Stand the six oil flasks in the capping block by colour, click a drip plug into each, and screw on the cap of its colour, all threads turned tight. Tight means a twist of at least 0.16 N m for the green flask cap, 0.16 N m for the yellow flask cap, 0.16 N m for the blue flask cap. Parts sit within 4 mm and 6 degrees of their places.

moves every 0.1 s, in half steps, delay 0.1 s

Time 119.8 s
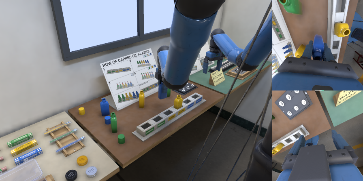C530 R618638550500600500593500537094e627589471 L542648511500600503546503411034e539584430

L614506521501478498500
L606514498498478499500
L590518479496478499500
L561516474496482499500
L535510478497490501500
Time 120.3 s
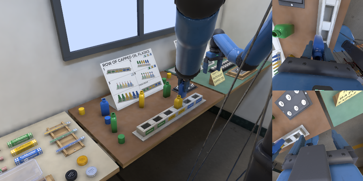C530 R618638550500600500593500537094e627589471 L568651513500600501561501421034e549579435

L515506489498496499500
hold
hold
hold
L501498498
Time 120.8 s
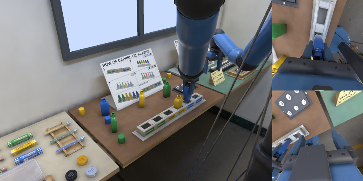C530 R618638550500600500593500537094e627589471 L573653510500600500565500424034e551580434

hold
hold
hold
L497506501
L499514502500498500500
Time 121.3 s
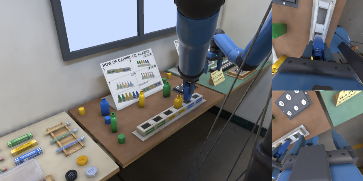C530 R618638550500600500593500537094e627589471 L573652510500600500565500424034e551580434

L499524502
L500534500
L500540500
L498544499
L498532499
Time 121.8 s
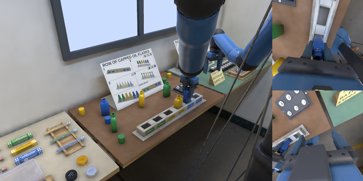C530 R618638550500600500593500537094e627589471 L573660510500600500566500424034e552577437

L498516499
hold
hold
L498502499
hold
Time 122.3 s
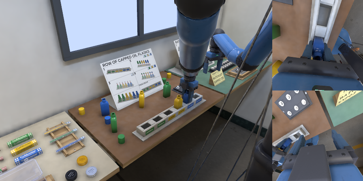C530 R618637550500600500593500537094e627589471 L573665510500600500565500424034e552575439

L498502499500500500511
hold
hold
hold
L500496500
L500478500
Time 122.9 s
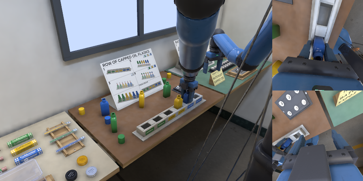C530 R618638550500600500593500537094e627589471 L572665510500600500566500424045e552575439

L500458500
L501434498
L501416498
L501420498499500502500
L500438500
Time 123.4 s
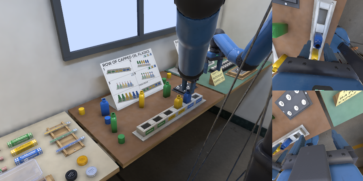C530 R618637550500600500593500537094e627589471 L572649510500600500566500424045e551580434

L500464500
hold
hold
hold
hold
B503502503
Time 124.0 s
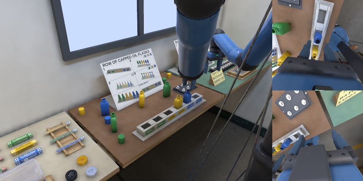C530 R618638550500600500593500537094e627589471 L572643510500600500566500424045e551580433

B508506507
B513511512
B518515517
B523518522
B527521525
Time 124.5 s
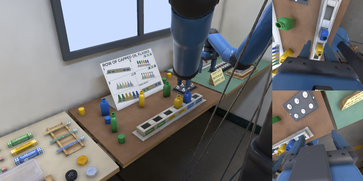C530 R607637553500600500592500540094e617589475 L563643512499600500568500427045e543580435

B529523527
B530525529
B531526530
B531525530
B529524529
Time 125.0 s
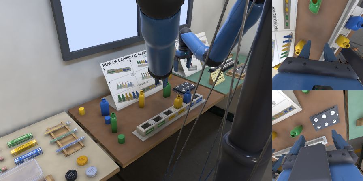C530 R569638562500600500587500549094e588589485 L529643516500600500576500434045e519580437

B527522527
B525520523
B521516519
B515512515
B510508511
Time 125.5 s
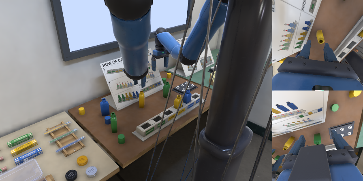C530 R534638567501600500582500558094e562589492 L499643517500600500581500442045e497580437

B505504505
hold
hold
hold
hold
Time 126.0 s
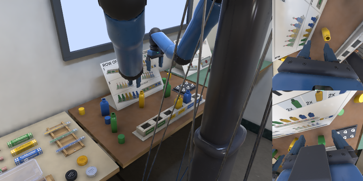C530 R528637567500600500581500559094e557589493 L494643516500600500583500444045e493580437

R497500501
hold
hold
hold
hold
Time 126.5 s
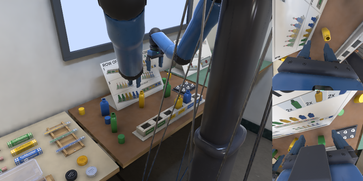C530 R528638567500600500581500559094e557589493 L494643517500600500583500444045e493580437

L487498476500494500500
R498500496500500500496 L471498451500486500500
R484500474500504500500 L454500422500476500500
R469500447500508500489 L443500403500472500500
R452500418500512500500 L437500394500470500500
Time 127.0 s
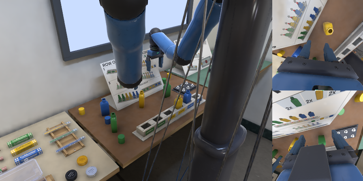C530 R527638565500600500581500558092e556590491 L489643507500600500588500453045e491588427

R439502395500514500492 L437498391498468499500
R435504387500516500500 L439498392498468499500
R435504387498516499493 L437500394499468502500
R434504388497516501500 L437500394499468502500
R434506388499518502492 L437500394498468499500
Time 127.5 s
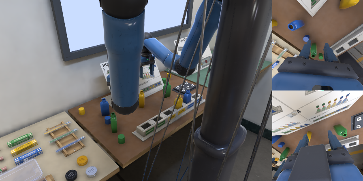C530 R511638537501600500588499547068e556596474 L471642478500600500598500480045e487598401

R434506388499518502500 L437502394498468499500
R434506388499516502494 L437502394499468502500
R432506387499516502500 L437502394499468502500
R432506387499516502500 L437504394499468502500
R433508386499516502500 L437506394499468502500
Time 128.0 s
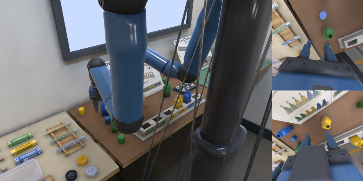C530 R492640507500600500595500532054e556599462 L454642449501600501599499511045e491601380

R435510387499516502500 L437506394497468501500
R435514387499514502500 L437506394497468501500
R436516388499514502500 L440506397499470502500
R443520395497510501500 L450506417498476503500
R453522407498508499500 L464506439498482503500
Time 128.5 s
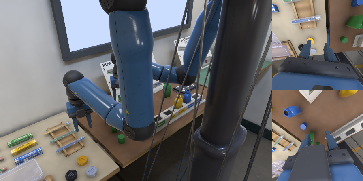C530 R475643475499600501598501518054e552598456 L438644420501600501592499539045e500600373

R469520432 L481504468499490502500
R480514459 L492500490
R493508483
R498502496
hold
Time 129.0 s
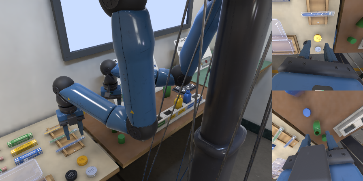C530 R467648459500600500599500514054e546597452 L433644412500600500588500547045e502600374

hold
hold
R497510501500504500500
R496524502500508500494
R496544502
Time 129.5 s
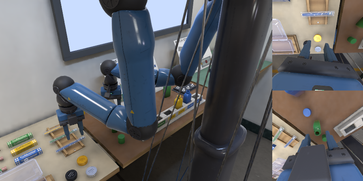C530 R467649459500600500599500513054e546597453 L433644412500600500588500547045e502600374

R499562502500502500491
R500566500
R500558500
R500538500
R501520498
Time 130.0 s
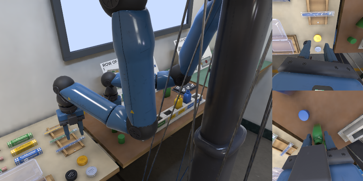C530 R466664460500600500599500510045e545597453 L433644412500600500588500547045e502600374

R501508498
hold
R500500500
R500500500500500500479
hold
hold
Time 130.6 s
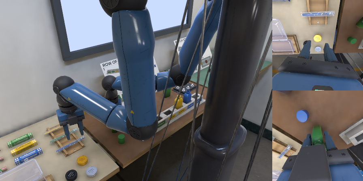C530 R467667459500600500599500510045e545597453 L433644412500600500588500547045e502600374

hold
hold
hold
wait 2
R500486500
R503470499500504500500
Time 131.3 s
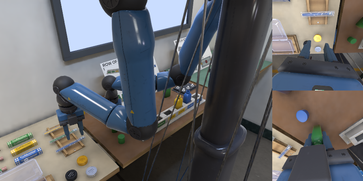C530 R467667459500600500599500510034e545597453 L433644412500600500588500547045e502600374

R521454498500528500500
R545444495500552500500
R573446492500564500500
R593452489500566500500
R606466488500564500500
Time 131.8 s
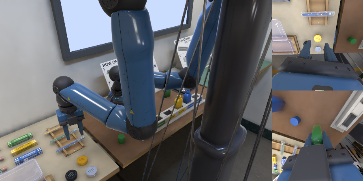C530 R478654458499600500596501471034e556599452 L432645412500600500588500547045e502600374

R607480486500560500500
R601498487499554497500
R588512488499546497500 L500500500
R563514490499534497500
R539508493498520499500
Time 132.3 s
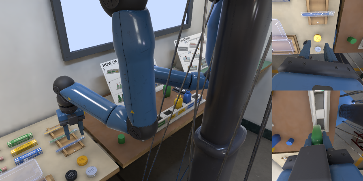C530 R505651455500600500570500428034e582601450 L433644412500600500588500547045e502600374

R518504495500508500500
hold
hold
hold
hold
R502506501
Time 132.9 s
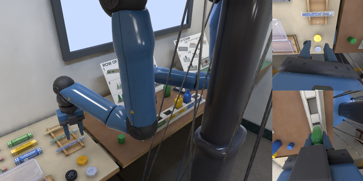C530 R508652454500600500565500424034e588600449 L433645412500600500588500547045e502600374

R502514501498502499500
R502526501
R499534502500500500500
R500540500
R500542500
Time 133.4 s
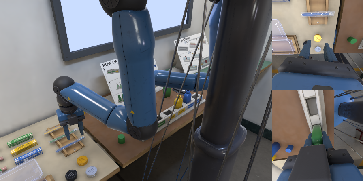C530 R508658455500600500565499424034e588600449 L433644412500600500588500547045e502600374

R502532501
R500516500
R501506498
hold
hold
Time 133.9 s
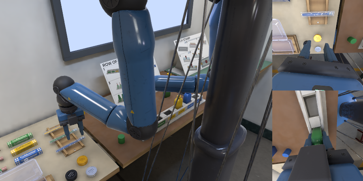C530 R508665455500600500565500424034e588600449 L433644412500600500588500547045e502600374

R500502500498500499511
hold
hold
hold
hold
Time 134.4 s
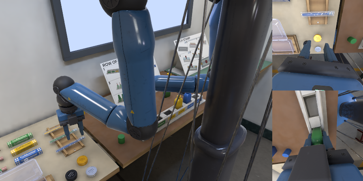C530 R508665455500600499565499424042e587600449 L433645412500600500588500547045e502600374

hold
R500490500
R500472500
R503450499
R500430500
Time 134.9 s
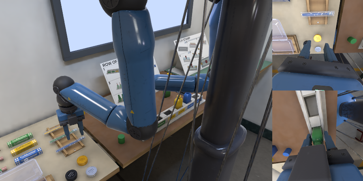C530 R508663455500600499565499424045e588600449 L433644412500600500588500547045e502600374

R498422513500488500503
R499422536498470499500
R499438568498460496506
R495466599499456497500
R490488617500458500503
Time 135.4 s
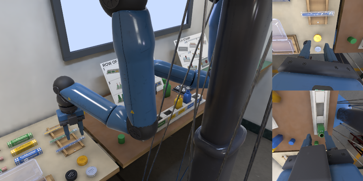C530 R508642465501600498580498441051e582601448 L433644412500600500588500547045e502600374

R490504624500462500500
R490512624502466501500
R491516622503468502500
R493518616503472502500
R495520609503476499500
